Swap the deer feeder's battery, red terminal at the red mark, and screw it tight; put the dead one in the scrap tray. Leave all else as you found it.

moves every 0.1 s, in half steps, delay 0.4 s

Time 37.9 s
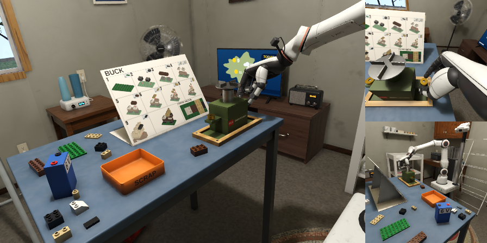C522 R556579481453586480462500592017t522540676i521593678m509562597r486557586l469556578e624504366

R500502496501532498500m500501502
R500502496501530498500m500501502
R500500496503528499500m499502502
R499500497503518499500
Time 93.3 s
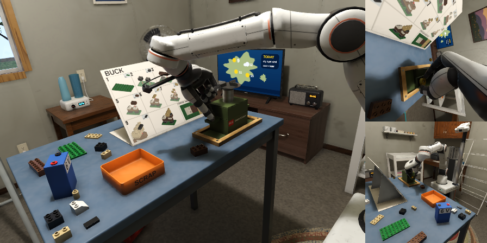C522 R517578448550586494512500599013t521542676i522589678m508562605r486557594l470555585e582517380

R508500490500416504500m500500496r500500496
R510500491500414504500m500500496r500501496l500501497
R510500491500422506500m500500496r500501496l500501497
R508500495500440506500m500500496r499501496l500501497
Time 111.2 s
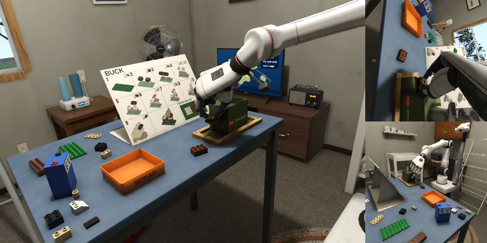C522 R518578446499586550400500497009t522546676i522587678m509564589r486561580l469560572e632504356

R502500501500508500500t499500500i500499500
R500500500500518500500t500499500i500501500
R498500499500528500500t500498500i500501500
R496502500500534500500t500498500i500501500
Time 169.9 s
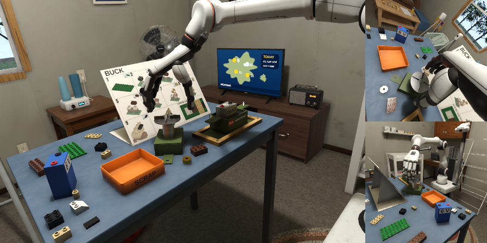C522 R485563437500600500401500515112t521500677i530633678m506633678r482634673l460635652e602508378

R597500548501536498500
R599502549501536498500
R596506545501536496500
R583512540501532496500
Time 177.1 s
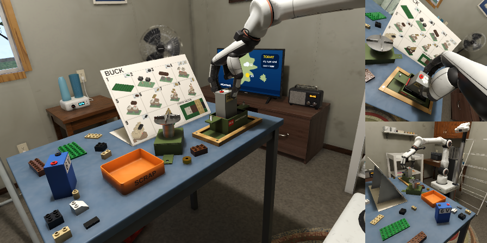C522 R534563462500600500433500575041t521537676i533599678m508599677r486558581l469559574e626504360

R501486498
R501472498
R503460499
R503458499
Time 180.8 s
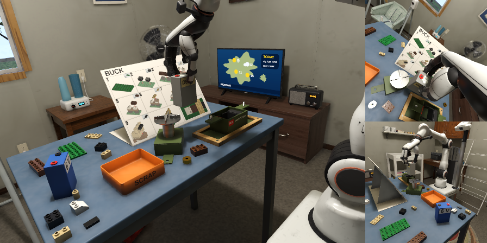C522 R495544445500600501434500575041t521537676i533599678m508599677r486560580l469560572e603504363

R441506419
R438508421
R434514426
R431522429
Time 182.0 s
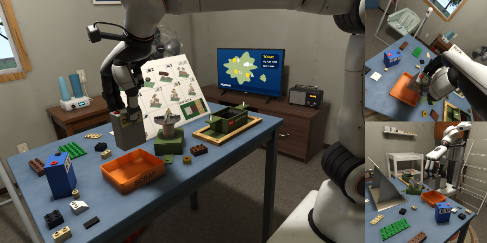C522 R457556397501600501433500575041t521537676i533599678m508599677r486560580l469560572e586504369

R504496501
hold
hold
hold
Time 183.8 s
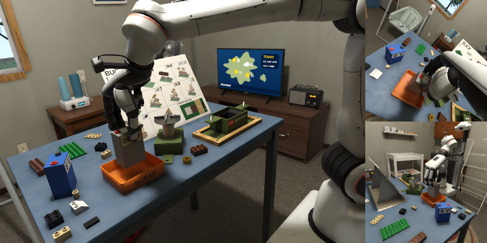C522 R456569398500600500433500574041t521537676i533599678m508599677r486560580l469560572e585504370

hold
hold
R503498499
R503500499
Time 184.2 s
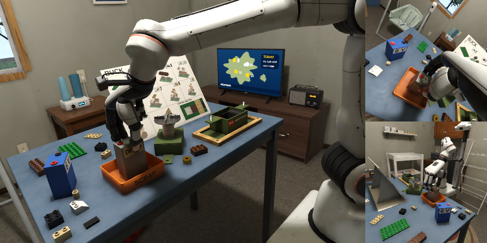C522 R456577398500600500433500574041t521537676i533599678m508599677r486560580l469560572e585504370

R502504501
R502504501
R502506501t501529492m500486496r499501499
R503504499
R503504499
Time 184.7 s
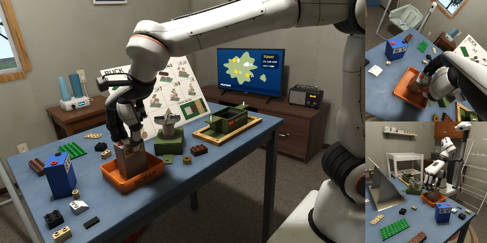C522 R456577398500600500433500574041t521537676i533599678m508599677r486560580l469560572e585504370

R502498501
hold
hold
hold
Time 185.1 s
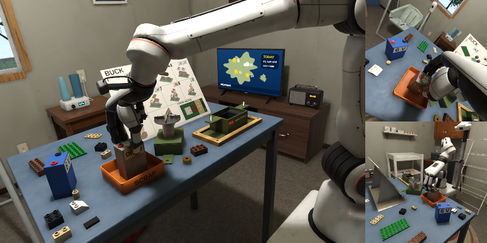C522 R456578398500600500433500574041t521537676i533599678m509599678r485560579l469560572e585504370

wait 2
R504502500t501516496i499492498m500492498
R504504500t500502500i500499500m500499500
R502502501t500499500i500501500m500501500
R502502501t500499500i500501500m500501500
Rt500499500i500502500m500502500
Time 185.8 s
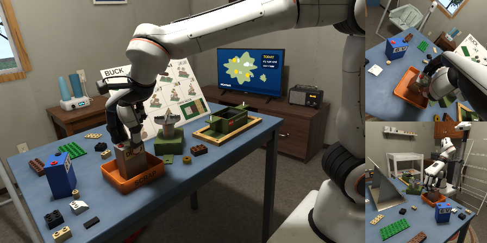C522 R455578398500600500433500574041t521537676i533599678m509599678r485561579l469560572e585504370

R504496501t500498500i500502500m500502500
R502482501t500490500i500508500m500508500r500498503l500499502
R502466501t500485500i500513500m500512500r500497509l501497508
R503456499t500489500i500509500m500508500r500500507l501498505
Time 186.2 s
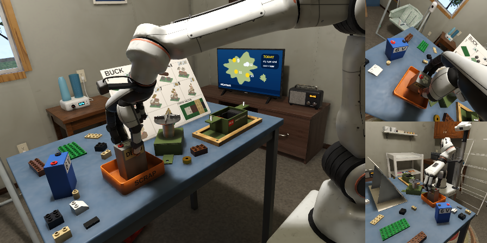C522 R456578398500600500433500574046t521535677i533601678m509601678r485561579l469560572e585504370

R498454499500496500500i500503500r500499504l502497505
R477456493500480500500r500500503l501498504
R454462487500464500500t501499500l501498504
R430472482500452500500r500500503
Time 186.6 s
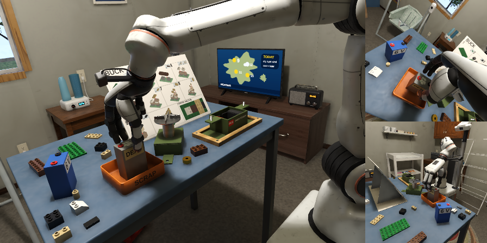C522 R456573398500600500433500574069t521523677i533612678m509612678r485558586l469557577e585504370

R413482475500446500500r500500503l500500502
R403490473499444502500r500500503l500501502
R403494473499444504500
R405498474499444504500r500499502
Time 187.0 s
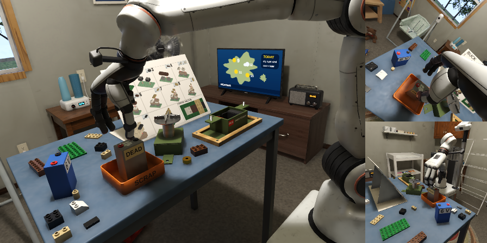C522 R450565396500600500423500564072t521520677i533613678m509613678r486558589l470555582e583505370

R408502473499444504500
R417512477496450505500
R434518481496458505500
R457522488497468503500
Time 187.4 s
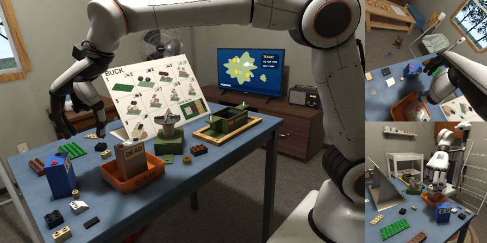C522 R431562390502600501404502528072t521520677i533613678m509613678r486558593l469555584e566509373

R479524494497480503500
R494516498
R500506500499498504500
hold
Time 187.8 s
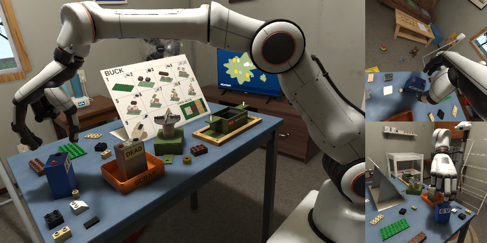C522 R412564385501600501401502487072t521520677i533613678m509613678r486557594l470555584e545519377

hold
hold
hold
hold
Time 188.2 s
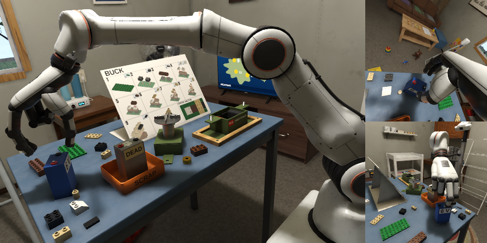C522 R409566384500600500402500480072t521520677i533613678m509613678r486557594l470555584e542522379

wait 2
R509518499500494500500t500501500m500499500
R513536501500490500500t500509499i500496500m500496499r500500498l501500499
R512546502500492500500t500502500i500498500m500497500r500501500l501500500
R508542501500496500500t500506500i500497500m500496500r500500499
R504540500t500498500i500499500m500499500r500500501l500500501
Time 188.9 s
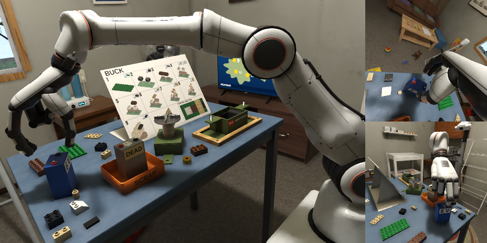C522 R409567384500600500402500480072t521520677i533613678m509613678r486557594l470555584e542522379

R503534499t500499500m500501500
R504518500m500501500
hold
hold
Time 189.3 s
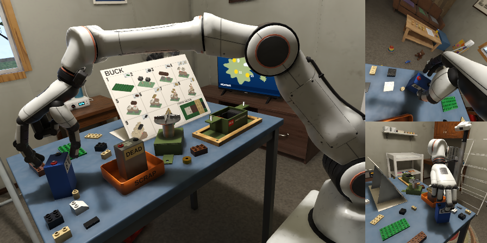C522 R411576385500600500403500475063t522526676i533610678m509609678r486557593l470555584e544521379

R502500501
hold
hold
Rt500503500i500497500m500497500
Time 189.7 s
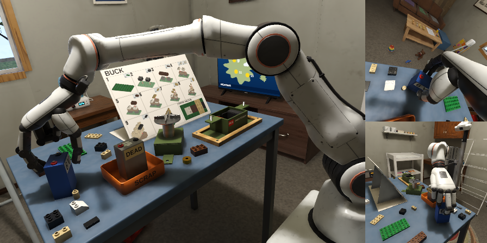C522 R411579385500600500403500475065t521524676i533610678m509609678r486557594l470555585e544521379

Rt500505500i500495500m500495500
Rm500495500
Rt500504500i500495500m500495500
Rt500503500i500495500m500495500
Rt500503500i500495500m500495500
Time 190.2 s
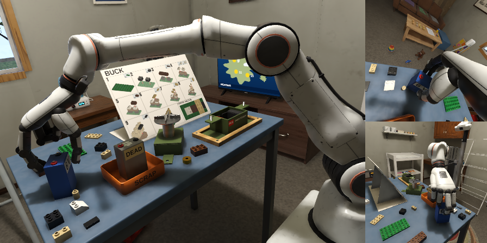C522 R411579385500600500403500475061t521525676i533608678m509608678r486557594l470555585e544521379

Rt500503500i500495500m500499500
Rt500504500i500501500m500501500
hold
Rt500504500
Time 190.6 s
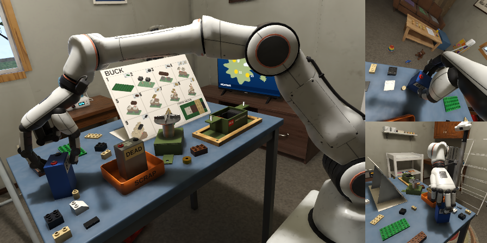C522 R411579385500600500403500475050t522530676i533602678m509602678r486557594l470555585e544521379

Rt500504500
Rt500504499i500497499m500497499r500500499
Rt501515496i499491498m500491497r500501496l501501497
Rt502526493i499486497m499487496r500500496l501501496
R503498499t502529491i499486497m499486495r500500496
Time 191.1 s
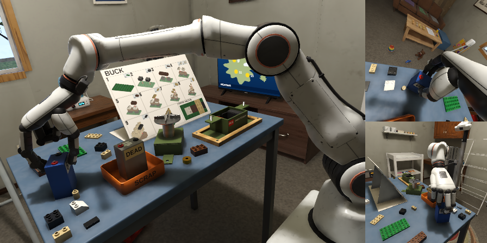C522 R411579385500600500403500475046t522535677i533602678m509602678r486557594l470555585e544521379

R503486499t502529492i499486497r500500496l501501496
R503474499m500486496r500500496
R503458499r500501496l500501497
R504450500r500501496l500501497
R504450500
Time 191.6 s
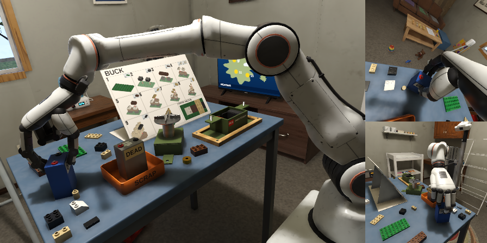C522 R411579385500600500403500475042t522537676i533599677m509599677r486557590l470556581e544521379

R504462500r500501496l500501497
R502478501
Rr499501497l500501497
hold
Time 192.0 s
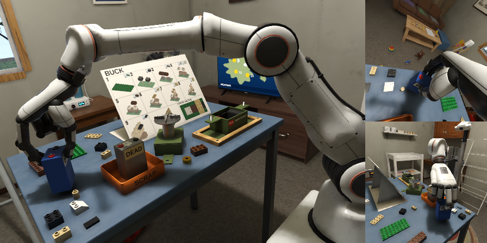C522 R411573385500600500403500475041t522537676i534599678m509600678r486558585l470558577e543521379

R504496500r499502499
hold
hold
R509486493
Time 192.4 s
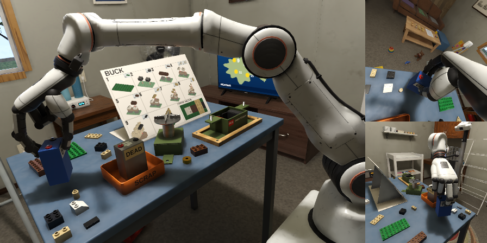C522 R411568385500600500403500475041t522537676i534599678m509600678r486559581l469559573e542522379

R516476487
R523462479
R524456477
R525454475
R524462477
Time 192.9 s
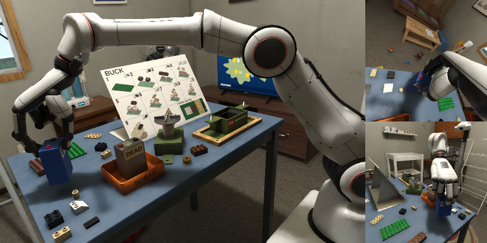C522 R411568385500600500403500475041t522537676i534599678m509600678r485560580l469559572e543521379

R519482484
R512500490
hold
hold
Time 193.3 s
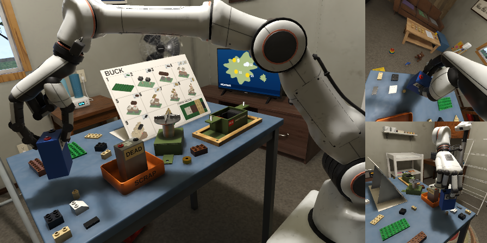C522 R415559380500600500403500475041t522537676i534599678m509600678r485560580l469559572e547518377

R504496500
hold
B499499500
B493495500
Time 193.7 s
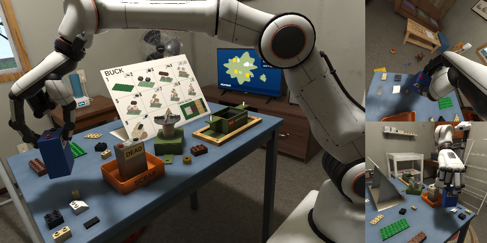C522 R418558377500600500403500475041t522537676i534599678m509600678r485560580l469559572e549517376

B481487500
B468477500
B460471500
B456469500
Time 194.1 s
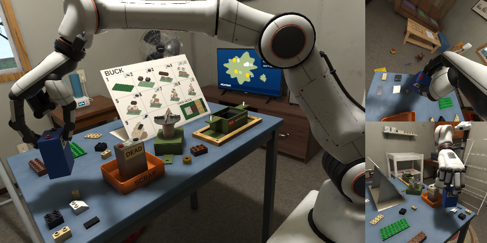C522 R418558377500600500403500475041t522537676i534599678m509600678r485560580l469559572e549517376

B457469500
B463473500
B474481500
B487491500
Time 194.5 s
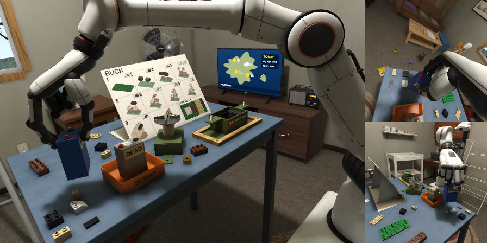C522 R432558374501600500403500475041t522537676i534599678m509600678r485560580l469559572e564517373

Rt503529492m499485495r500501499
hold
hold
hold
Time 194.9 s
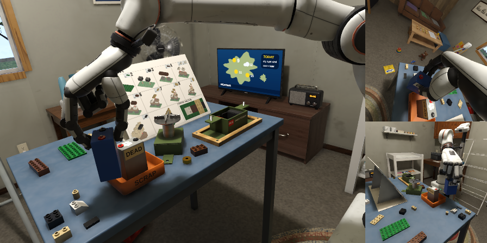C522 R452558370500600500403500475041t522537676i534599678m509600678r485560580l469559572e583517369

hold
hold
R510480502500504500500
R521462508500510500500
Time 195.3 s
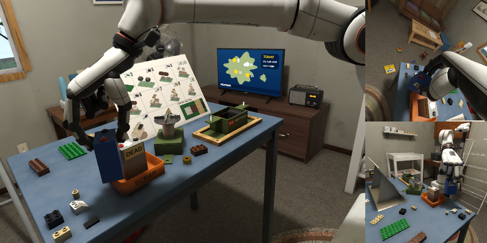C522 R452558370500600500403500475041t522537676i534599678m509600678r486561579l469559572e583517368

R540450520499516502500
R557454535500520500500
R573464550500522500500
R583474562502524501500
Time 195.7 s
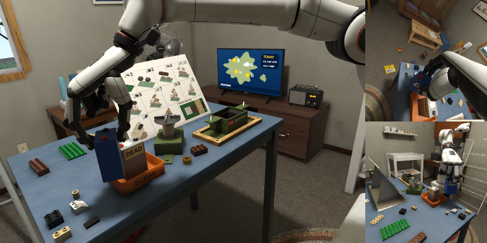C522 R452557370501600500403501476041t522537676i534599678m509600678r486561579l469559572e584517368

R586482567503524499500
R587486570501526498500
R583492573501526498500
R583496575501526498500
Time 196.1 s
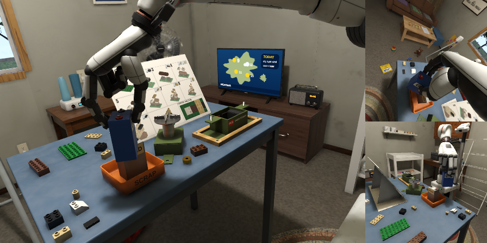C522 R463548377500600499400500490041t522537676i534599678m509600678r486561579l469559572e595511368

R578498575501524496500
R579498580501526496500
R576498581503526499500
R574500580503524499500
